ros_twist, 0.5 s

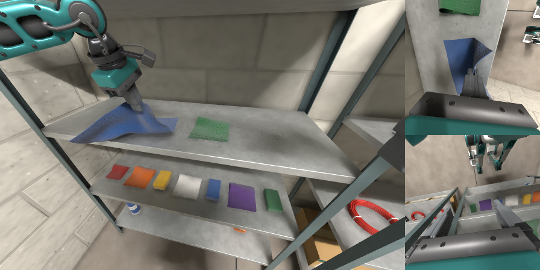R 260 -200 1145, 0 0 -100, 0 100 0, 94. L 457 286 1078, 34 1 -94, -94 6 -34, 2. Camera 126 18 1233, 81 17 -57, 21 -98 0

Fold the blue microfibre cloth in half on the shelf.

right_twist: {linear: {x: 0.000, y: 0.000, z: 0.000}, angular: {x: 0.00, y: 0.00, z: 0.00}}
right_gripper: {position: 0.094}
left_twist: {linear: {x: 0.152, y: -0.006, z: -0.026}, angular: {x: 0.12, y: 0.02, z: -0.33}}
left_gripper: {position: 0.000}
